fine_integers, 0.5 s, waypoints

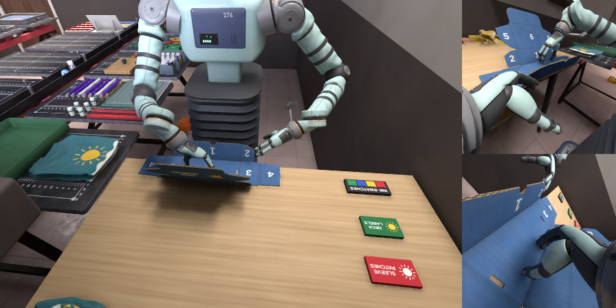R 466 -22 15, 14 1 -99, 3 100 1, 52, tips 12 7 104, 18 72 105, 3 70 105. L 316 167 20, -31 -72 -62, -92 40 0, 81, tips 13 10 103, 18 -89 104, 3 -90 105. Base. Camera 1010 164 562, -76 -11 -64, -12 99 -3
46618,-2207,1505,458,30011,154,5209,1231,651,10425,1784,7198,10503,336,7042,10514,31634,16654,2047,12695,-19325,6196,8060,1283,1016,10305,1804,-8902,10402,329,-8973,10498,0,0,0

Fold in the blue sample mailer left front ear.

46592,-2308,627,304,30055,-69,3213,1329,1587,10422,1884,6897,10597,341,7063,10517,32858,16115,1749,12695,-19314,6183,8060,1288,1020,10287,1798,-8907,10399,278,-9028,10499,12,8,-1
